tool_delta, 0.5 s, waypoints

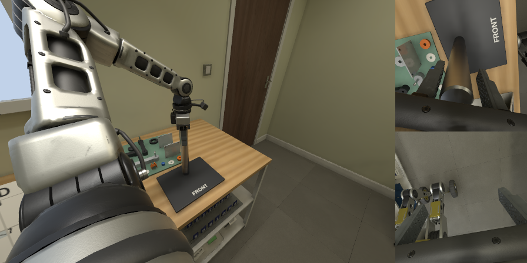R 419 216 -223, 0 100 0, 57 0 -82, 110. L -55 298 457, 0 100 0, 10 0 -100, 51. Base. Head 55 30. Camera 1294, 0 50 87, 100 0 0

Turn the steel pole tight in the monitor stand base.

R500500500 L499498501500500618480
